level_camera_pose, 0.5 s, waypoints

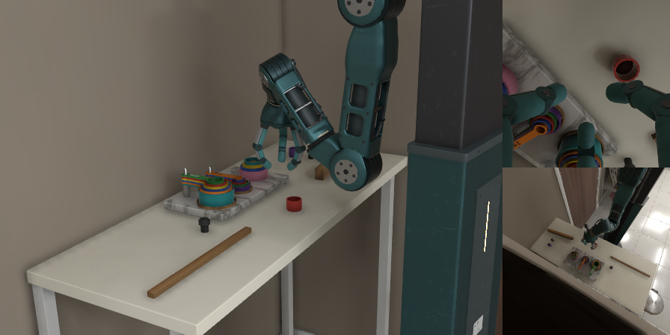R 54 486 1514, -3 100 4, -17 4 -98, 44, tips 0 -30 152, 27 15 152, -26 15 152. Base. Camera 590, -1 31 95, 100 3 0
R514621628497600504483504402044t500500500i500500500m500500500 B500500500

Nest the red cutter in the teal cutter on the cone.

R521633617500600500482500402045i499500500m499500501
